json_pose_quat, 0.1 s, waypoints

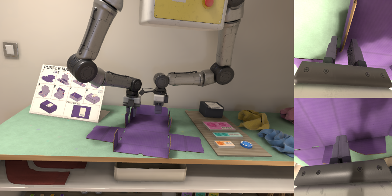R 175 -5 85, 0 0 -100, 94 -35 0, 0. L 258 127 44, 0 0 -100, -34 -94 0, 26. Base. Camera -795 321 466, 93 -25 -29, -24 -97 7
{"right": {"position": [0.175, -0.005, 0.085], "rotation": [0.001, 0.820, 0.572, 0.000], "gripper": 0.000}, "left": {"position": [0.258, 0.127, 0.044], "rotation": [0.000, 0.985, -0.173, -0.001], "gripper": 0.026}, "base": [0.000, 0.000, 0.000]}

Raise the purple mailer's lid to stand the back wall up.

{"right": {"position": [0.143, 0.008, 0.078], "rotation": [-0.022, 0.819, 0.573, -0.016]}, "left": {"position": [0.257, 0.126, 0.027], "rotation": [0.000, 0.985, -0.172, 0.002]}}
